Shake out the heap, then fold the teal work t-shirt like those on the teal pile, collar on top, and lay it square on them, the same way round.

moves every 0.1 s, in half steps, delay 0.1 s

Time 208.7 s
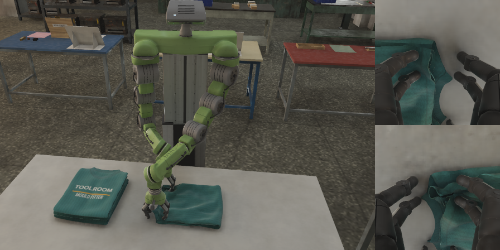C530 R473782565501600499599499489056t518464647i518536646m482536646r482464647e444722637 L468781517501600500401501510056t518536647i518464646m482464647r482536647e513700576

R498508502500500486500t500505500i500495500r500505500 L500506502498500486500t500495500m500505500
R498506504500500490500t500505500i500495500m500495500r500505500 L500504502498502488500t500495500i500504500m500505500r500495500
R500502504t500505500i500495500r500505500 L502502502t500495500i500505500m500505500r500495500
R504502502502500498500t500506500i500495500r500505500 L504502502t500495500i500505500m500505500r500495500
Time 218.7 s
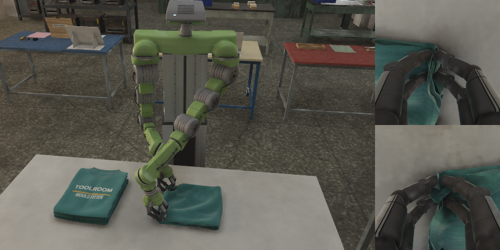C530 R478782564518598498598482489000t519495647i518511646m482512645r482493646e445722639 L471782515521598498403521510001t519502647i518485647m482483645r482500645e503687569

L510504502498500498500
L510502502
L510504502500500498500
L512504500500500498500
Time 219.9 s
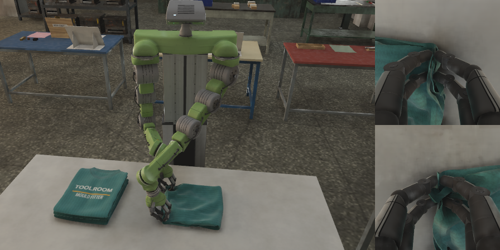C530 R478782564518598498598482489000t519495647i518511646m482512645r482493646e445722639 L475782515524597497403524510001t519502647i518485647m482483645r482500645e505690571

L506502502
hold
hold
L504504502
hold
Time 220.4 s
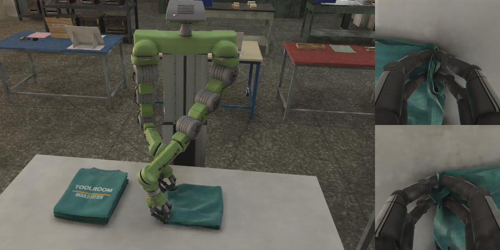C530 R478782564518598498598482489000t519495647i518511646m482512645r482493646e445722639 L475782515524597498403524510001t519502647i518485647m482483645r482500645e505690571

hold
hold
hold
R506488500 L506488502500500504500
R508470500502500504500 L508470502502502510500
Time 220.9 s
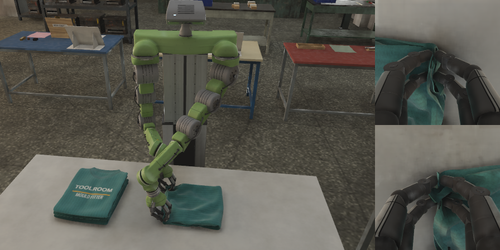C530 R478782564518598498598482489000t519495647i518511646m482512645r482493646e445722639 L475782515524597498403524510001t519502647i518485647m482483645r482500645e505690570

R510460502502500506500 L510460502502502512500
R510460502500500506500 L510456502500500512500
R508460502500498506500 L508456502500498510500
R508460502502498506500 L508458502502498510500
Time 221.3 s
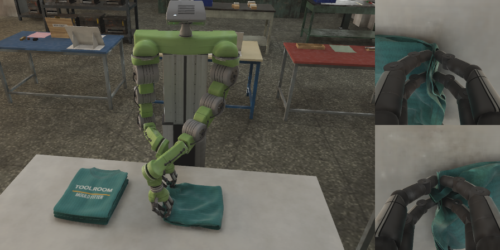C530 R480774564515599498598485489000t519495647i518511646m482512645r482493646e445722637 L476774515516599498402516510001t519502647i518485647m482483645r482500645e512698576

R508462500502496506500 L508458500502498508500
R510462498500496506500 L512460498500496506500
R510462498500496506500 L512460498500496506500
R510462498502496508500 L514460498502496506500
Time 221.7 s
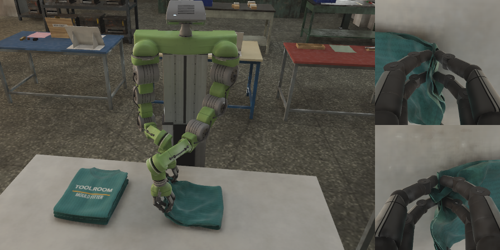C530 R481766564510599499599490492000t519495647i518511646m482511645r482493646e445722634 L478766515510599499401510508001t519502647i518485647m482483645r482500645e516699578

R510460498502496508500 L514460498502496506500
R512460498500496506500 L516462498500496506500
R512462498500496506500i500454465 L516462496500496506500
R512464500502494508500 L518462496502496508500
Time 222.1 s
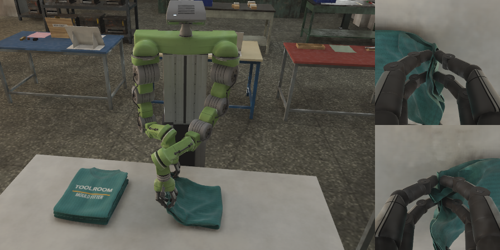C530 R483758563506600500600494495000t519495647i518511646m482511645r482493646e447720629 L481758514505600499400505505001t519502647i518485647m482483645r482500645e519699579

R510462498502494508500 L518462496502496508500
R510464498500496506500 L518464496500496506500r500459463
R508478500500498504500 L512476498
R504492502e500480498 Le500498498
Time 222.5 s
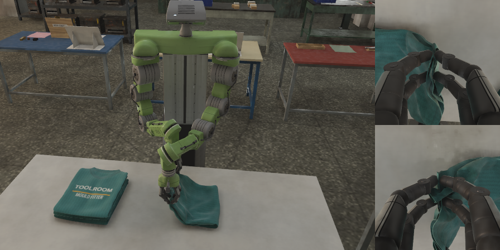C530 R485750562501600500600499498000t519495647i518511646m482511645r482493646e449716625 L484751513500600500400500502001t519502647i518485647m482483645r482500645e523699579

hold
hold
hold
hold
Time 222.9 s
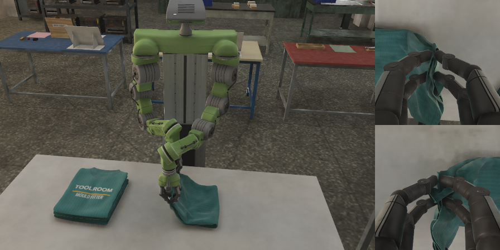C530 R485750562500600501600500498000t519495647i518511646m482511645r482493646e449713625 L484750513501600500400501502001t519502647i518485647m482483645r482500645e523698579

hold
hold
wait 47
R506474494494496502500 L512474494494496502500
R512450486490492502500 L522450488490492504500
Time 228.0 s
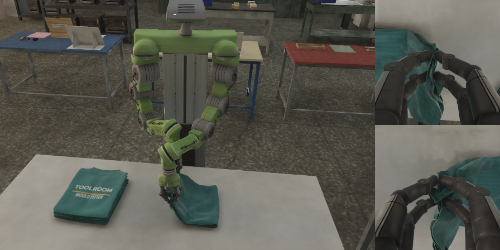C530 R485750562500600500600500498000t519495647i518511646m482511645r482493646e449713625 L484750513501600500400501502001t519502647i518485647m482483645r482500645e523698579

R514440484488490504500 L526438484488490504500
R514440484486490504500 L526440484488490502500
R512442484486490504500 L524442482488492502500
R508444486488490504500 L524444482488492504500
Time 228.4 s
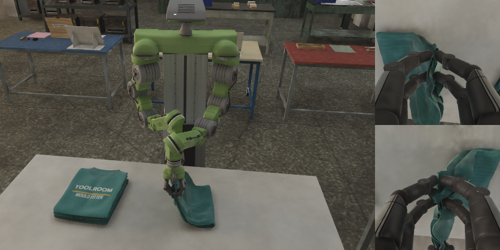C530 R488737558498600491600502505000t519495647i518511646m482511645r482493646e450708622 L489737509498600490400498495001t518502647i518485647m482483645r482500645e525697580

R506446486488490502500 L524446484488490504500
R506448486486490502500 L524448484486490502500
R504450486486490504500 L522450484486490502500
R504452486486492504500 L522452486488490502500
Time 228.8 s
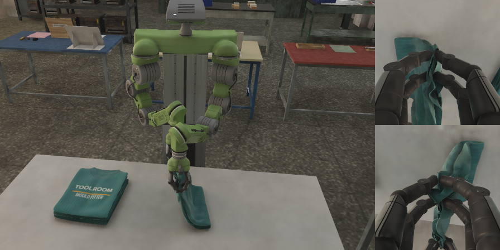C530 R489726554498598481599505512000t519495647i518511646m482511645r482493646e451703621 L494726505497598481401495489001t518502647i518485647m482483645r482500645e528695580

R502456486486492504500 L522454486488490502500
R502458486488490504500 L522458486488490504500
R500460486488488504500 L522462488488490504500
R498462486488486506500 L522464490488486506500
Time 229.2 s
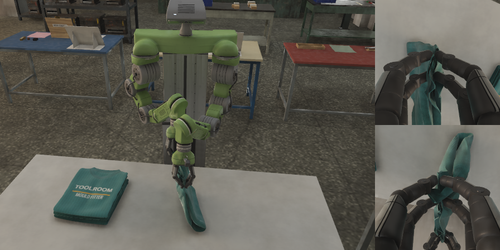C530 R489717551497596473598509518000t519495647i518511646m482511645r482493646e452699619 L499717501496596472402491482001t518502647i518485647m482483645r482500645e529694580

R496464486490482508500 L522464492490482508500
R494464486492480510500 L522464492492482510500
R490466484492480510500 L522466492494480510500
R486466482492480510500 L522466494494480510500
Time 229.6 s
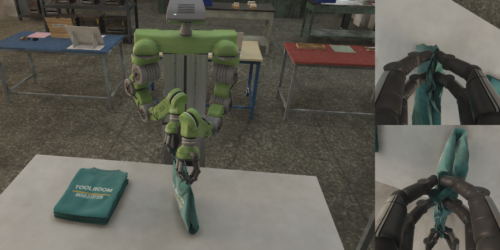C530 R488710547495594466594516530000t519495647i518511646m482511645r482493646e453696618 L503710499495594465406484471001t518502647i518485647m482483645r482500645e531694580

R484468480492480510500 L520466494492480510500
R482468480492480510500 L520470496492480510500
R480470480492480510500 L520472498494480510500
R480472480492480512500e506498486 L520472498494480510500
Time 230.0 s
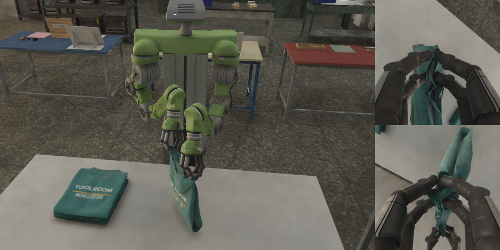C530 R484703542494591460588524542000t519495647i518511645m482511645r482493646e454693617 L508703497493591459412475459001t517502647i518485647m482483645r482500645e533693580

R482472478492480512500e508502484 L518472498492480510500
R482472476492480510500e508500486 L518474500492480510500
R482474474492480510500e504498488 L516474500492480510500
R482476476492480510500 L516476500494480510500t501466473
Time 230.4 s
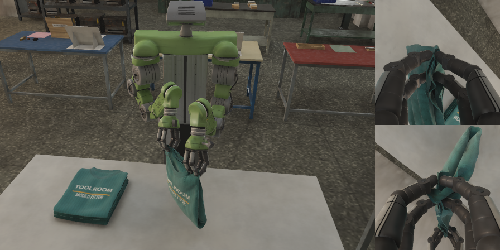C530 R480698536494589454578533553000t519495647i518511645m482511645r482493646e455693615 L511697496493588454421466448001t517502647i518486647m482484645r482500645e534694579

R482480476492480510500 L514478500494480510500
R484482476492480510500 L514480502494478510500
R488482476494480512500 L514484502494480510500
R490482476496480512500 L514484502494480510500
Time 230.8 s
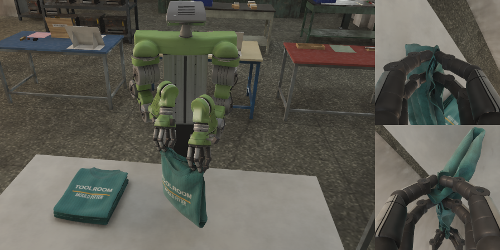C530 R477694530494586449567541562000t520495647i518511645m482511645r482493646e455693612 L514693496494586449433458439001t517502647i518486647m482484645r482500645e535694579

R490484474496480512500 L514484500496480512500
R490486474496480514500 L512484502498480512500
R491484472496480514500 L512484502498480514500
R493484472498482514500 L512486502498480514500
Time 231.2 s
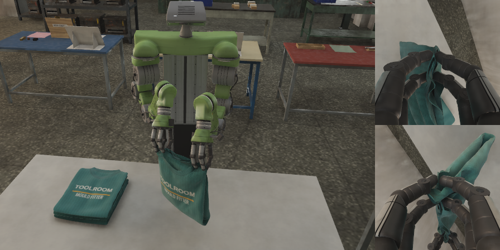C530 R475691524494584446553548570000t520495647i518510645m482511644r482494646e456691609 L517690496494584446446451431001t517502647i518486647m482484645r482500645e536695579

R493486472498482514500 L512486502500482514500
R493486470498480514500 L510486504500482512500
R493486470496480512500 L510486504498480512500
R493486468496480512500 L510488506498480514500
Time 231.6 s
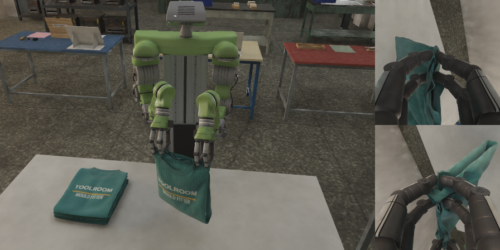C530 R473688516493583445538553576000t520495647i518510645m482511644r482494646e457689604 L519687496493583444461446425000t517502647i518486647m482484645r482500645e537695578

R493488468496480514500 L508488506498482514500
R495488466498482514500 L508490506498482514500m500543471
R497490466498482514500m500458469 L508490506498480514500
R497492466498480514500 L506492506500480514500
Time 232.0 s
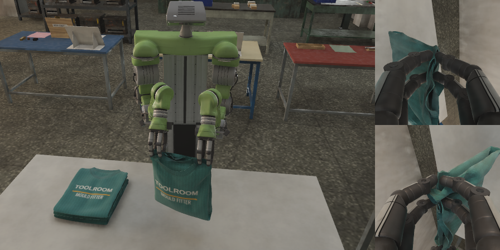C530 R472686509493582443522557579000t520495647i518510645m482511644r482493646e458687599 L521685496493581441478441422000t516502647i518486647m482484645r482500645e537696578

R497494464496480514500 L504492506500482512500
R497494464496480512500 L504492508498482512500
R499494464496480512500 L502494508498480514500
R499494466498482512500 L502496508498482514500
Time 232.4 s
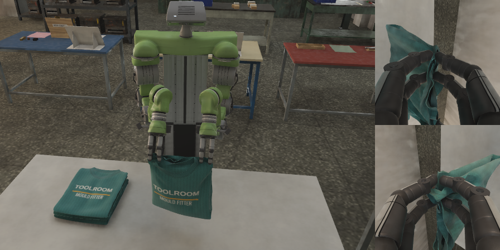C530 R471685500494580440505560580000t520495647i518510645m482510644r482493646e459686594 L522684497493579440495439421000t516502647i518486647m482484645r482500645e537696579

R500496480498488508500 L502496506500488508500
L502498504i500550462
hold
hold
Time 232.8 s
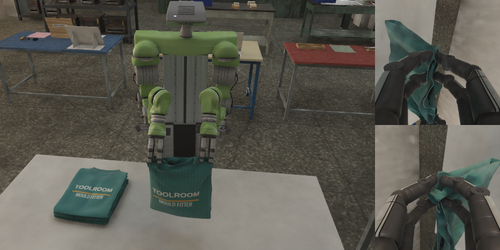C530 R471684496494579439496560580000t520495647i518510645m482510644r482493646e459685590 L522684498494579439504439421000t516502647i518486647m482484645r482500645e537697579

Lt503466474
R500498502
hold
L498496504
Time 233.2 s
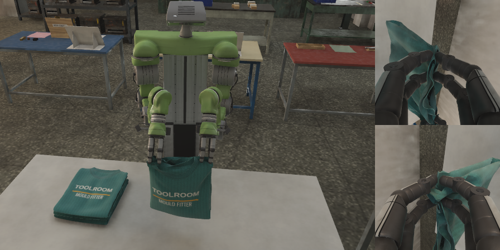C530 R471684496494579439496561579000t520495647i518510645m482510644r482493646e459685591 L522684498494579439504439421000t516502647i518486647m482484645r482500645e537697579

L498496504
hold
hold
hold
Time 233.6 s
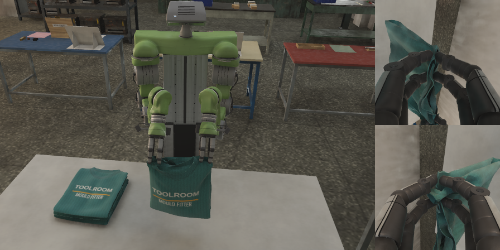C530 R471684496494579439496561579000t520495647i518510645m482510644r482493646e459685591 L522684498494579439503439421000t516502647i518486647m482484645r482500645e537697579

hold
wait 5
B499498500
B496492499
B491484497
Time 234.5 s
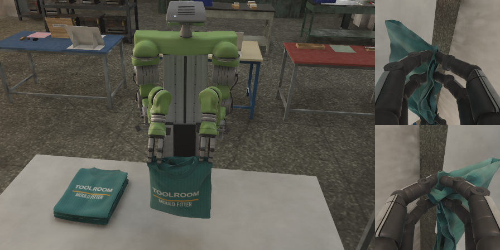C530 R471684496494579439496561579000t520495647i518510645m482510644r482493646e459685591 L522684498494579439504439421000t516502647i518486647m482484645r482500645e537697579

L494496506498500500500 B486476495
B481468494
B477460493
B473454491
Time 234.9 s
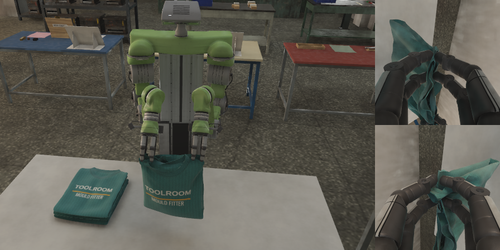C530 R461684502493579439497561580000t520495647i518510645m482510644r482493646e449685597 L511684503492579439503439421000t516502647i518486647m482484645r482500645e527697584

B470449490
B468445490
B467442490
B465440489
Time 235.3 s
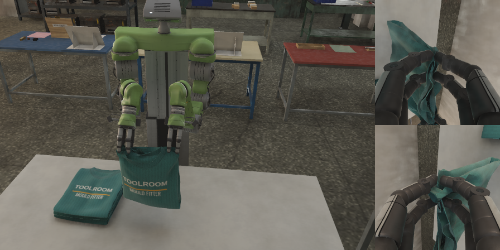C530 R435684515492579439500561579000t520495647i518510645m482510644r482493646e426685610 L485684515491579439500439421000t516502647i518486647m482484645r482500645e504697595

B464438488
B464438488
B465440488
B466442489
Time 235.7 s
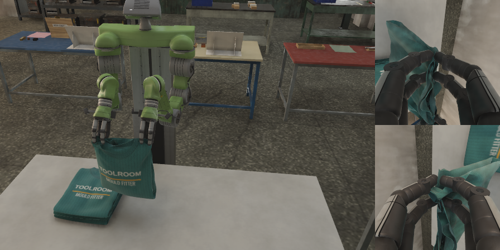C530 R404684532490579440502561579000t520495647i518510645m482510644r482493646e399685627 L455684530489579439498439421000t516502647i518486647m482484645r482500645e476697610

R502498502500500502500 B468445490
B471450491
B474455492
B478461493
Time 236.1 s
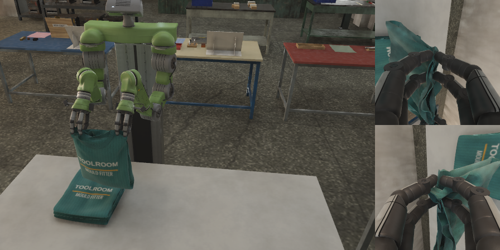C530 R377684549488579440505561579000t520495647i518510645m482510644r482493646e375685643 L427683545487579440495439421000t516502647i518486647m482484645r482500645e452697624

B482468494
B486476495
B490484497
B495492498
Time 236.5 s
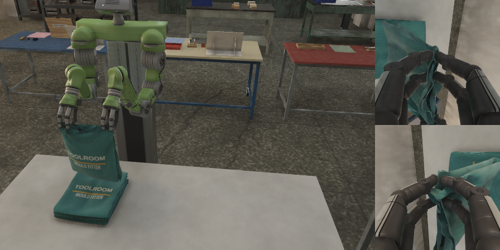C530 R361684559487579440506561579000t520495647i518510645m482510644r482493646e361685654 L411683554486579440494439421000t516502647i518486647m482484645r482500645e437697632

hold
hold
R504500500
hold
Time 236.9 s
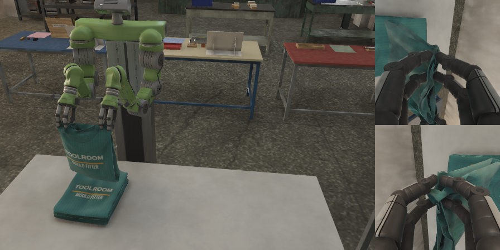C530 R359684560486579441506561579000t520495647i518510645m482510644r482493646e359685655 L410684555486579440494439421000t516502647i518486647m482484645r482500645e435697634

hold
hold
hold
hold
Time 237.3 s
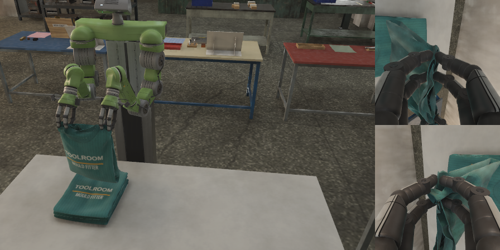C530 R359684560486579440506561579000t520495647i518510645m482510644r482493646e359685655 L410684556486579440494439421000t516502647i518486647m482484645r482500645e435697634

hold
hold
hold
hold
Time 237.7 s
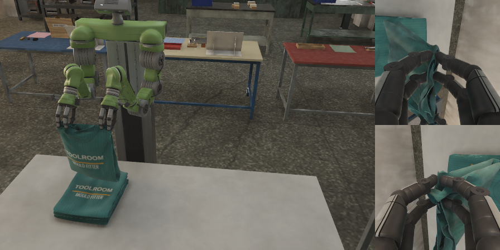C530 R359684560486579441506561579000t520495647i518510645m482510644r482493646e359685655 L410684555486579440494439421000t516502647i518486647m482484645r482500645e435697634

hold
hold
hold
hold
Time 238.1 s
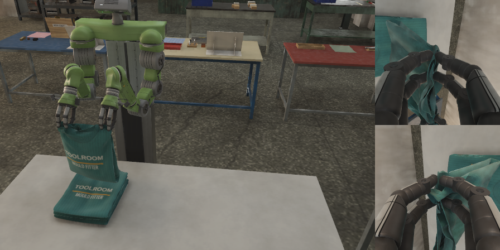C530 R359684560486579440506561579000t520495647i518510645m482510644r482493646e359685655 L410684556486579440494439421000t516502647i518486647m482484645r482500645e435697634

hold
hold
hold
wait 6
R498498486 L498498486
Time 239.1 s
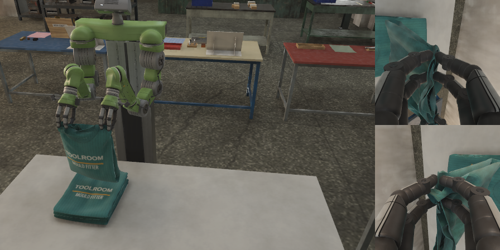C530 R359684560486579441506561579000t520495647i518510645m482510644r482493646e359685655 L410684556486579440494439421000t516502647i518486647m482484645r482500645e435697634

R497498468498500498500e500504464 L497498468498500498500e497496488
R495500458e499504458 L495500456498498498500
R495500458498498498500 L495500456
R494500460 L495498458498498498500
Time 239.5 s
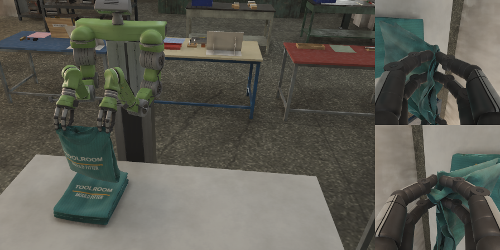C530 R359684555487579440507561579000t520495647i518510645m482510644r482493646e359686650 L409684550487579440493438421000t516502647i518486647m482484645r482500645e434696631

R494498462498498498500 L496498462
R496498464 L494500464
R496500464496500498500 L496500464498500498500
R496502464496500498500 L498502464
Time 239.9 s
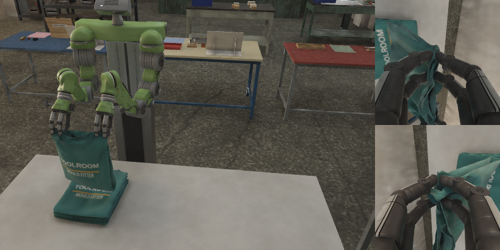C530 R357685545488579440507561579000t520495647i518510645m482510644r482493646e359684643 L408684540488578439493438422000t516502647i518486647m482484645r482500645e433694625

R496502462498498498500 L498502462496498498500
R494500462498498498500 L496502462
R494502462 L494502462
R496504464496498498500 L496502464498500498500
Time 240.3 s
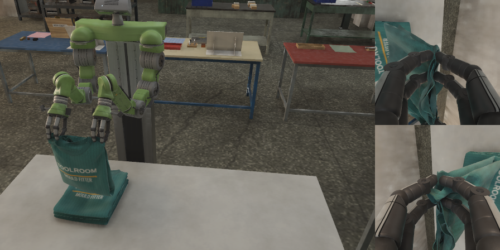C530 R356686537490578439507562578000t520495647i518510645m482510644r482493646e358682637 L407685531490578438493437422000t516502647i518486647m482484645r482500645e432692621

R496502466 L496504464
R496502466498500498500 L496504464498498498500
R496502464498500498500 L496504464
R496504464498498498500 L496504464496500498500
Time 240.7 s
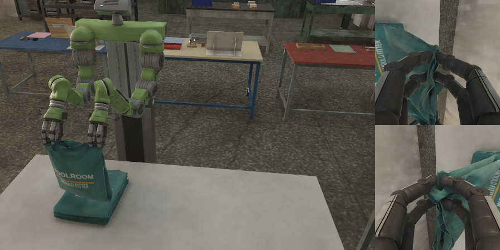C530 R355687528491578438508563577000t520495647i518510645m482510644r482493646e358680632 L406687523491578438492437423000t516502647i518486647m482484645r482500645e431689616

R496504464496498498500 L496504464496500498500
R496504466 L498504466
R496504466496500498500 L498504466498498500500
R496504464 L498506464496498500500
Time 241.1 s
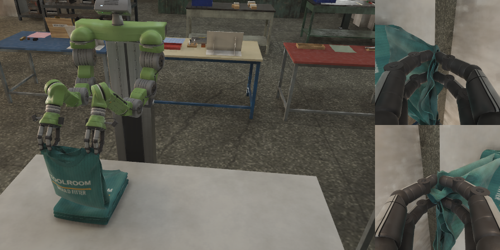C530 R354688520492577437508564577000t520495647i518510645m482510644r482493646e357678627 L405688514492577437492436423000t516502647i518486647m482484645r482500645e430686613

R496506460496498500500 L496508462
R495510458494498501500 L495512458496500500500
R495514456 L497514456494500501500
R495516458496500500500 L497516456494500501500
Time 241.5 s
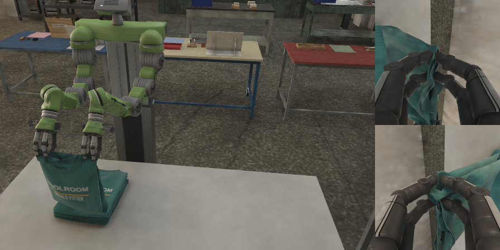C530 R354690511493576435508565575000t520495647i518510645m482510644r482493646e356676622 L404690505493576436492435424000t516502647i518486647m482484645r482500645e430682609

R496516460494500501500 L496516460494500501500
R496518462494500501500 L496518464
R497520468494500501500 L497520468494500501500
R495522476494500501500 L497520474
